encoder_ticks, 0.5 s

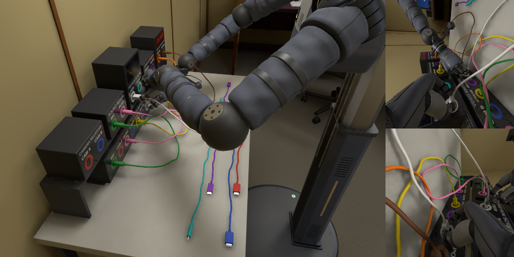R joints 48 33 -84 76 70 -9 -71, 609 -79 52, 72 5 -69, -5 100 2, 5, tips 19 33 124, 16 62 125, 7 45 63, -10 43 56, -22 42 51. L joints 51 36 -75 96 41 -28 -41, 595 42 166, 75 -3 -66, 5 100 1, 6, tips 15 -33 124, 16 -62 126, 6 -45 63, -10 -43 56, -22 -42 51. Torso joints 800. Base. Camera 266 829 673, 15 -78 -61, -98 -18 0
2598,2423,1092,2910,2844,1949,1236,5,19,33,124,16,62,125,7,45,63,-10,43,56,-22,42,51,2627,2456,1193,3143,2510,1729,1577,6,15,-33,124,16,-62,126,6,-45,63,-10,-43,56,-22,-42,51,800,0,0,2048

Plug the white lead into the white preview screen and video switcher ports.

2624,2421,1062,2878,3157,1956,936,0,20,66,108,22,28,107,7,45,63,-10,43,55,-21,41,51,2634,2450,1188,3127,2519,1734,1569,0,15,-66,109,22,-27,108,6,-45,63,-10,-44,55,-21,-41,52,800,0,0,2048
